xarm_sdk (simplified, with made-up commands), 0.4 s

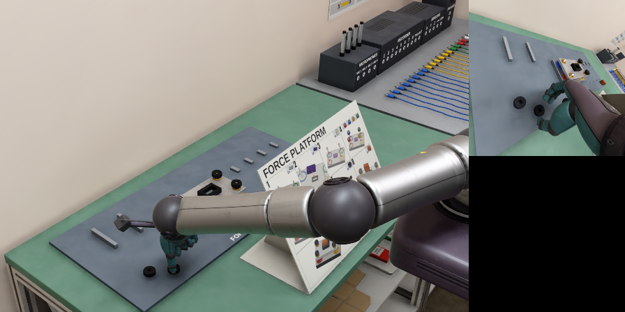R 564 310 49, 0 0 -100, 64 -77 -1, 40, tips 14 19 124, 24 74 125, 6 74 125, -10 40 66, -21 39 60. Base. Camera -165 1018 951, 53 -66 -53, -78 -62 1
arm.set_servo_cartesian([564.1, 310.0, 48.7, -179.7, -0.1, 40.0])
arm.set_gripper_position(352)
arm.move_thumb(14.3, 19.1, 123.9)
arm.move_index(24.0, 73.9, 125.0)
arm.move_middle(5.9, 73.8, 125.4)
arm.move_ring(-9.9, 40.2, 65.8)
arm.move_little(-21.0, 39.4, 59.5)
base.move(0.0, 0.0, 0.0)

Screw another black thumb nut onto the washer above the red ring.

arm.set_servo_cartesian([564.8, 309.1, 25.1, -179.7, -0.1, 40.0])
arm.set_gripper_position(356)
arm.move_thumb(14.5, 18.3, 123.9)
arm.move_index(24.1, 74.7, 124.9)
arm.move_middle(5.9, 73.9, 125.3)
arm.move_ring(-10.0, 40.3, 65.4)
arm.move_little(-21.5, 39.2, 59.0)
base.move(0.0, 0.1, 0.0)
